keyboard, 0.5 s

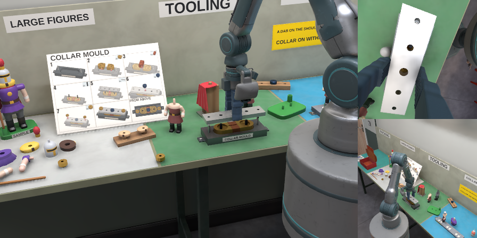R 164 607 1202, 2 100 -8, 23 -8 -97, 53. Base. Camera 691, -2 45 89, 100 5 0

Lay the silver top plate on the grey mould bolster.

> f13 x10
